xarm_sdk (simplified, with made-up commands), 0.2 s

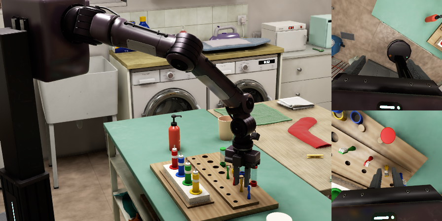R 413 -552 70, 0 0 -100, 20 -98 0, 26. L 368 298 535, 0 0 -100, 0 -100 0, 110. Base. Camera -718 -1385 809, 65 69 -32, 72 -69 -3
right.set_servo_cartesian([413.3, -552.2, 69.7, 180.0, 0.3, 11.6])
right.set_gripper_position(197)
left.set_servo_cartesian([368.4, 298.4, 534.8, -180.0, 0.1, -0.1])
left.set_gripper_position(850)
base.move(0.0, 0.0, 0.0)

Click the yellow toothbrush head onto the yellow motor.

right.set_servo_cartesian([414.8, -551.9, 58.8, 179.9, 0.1, 11.6])
left.set_servo_cartesian([368.8, 298.3, 534.6, -180.0, 0.2, -0.1])
base.move(0.1, 0.1, 0.0)
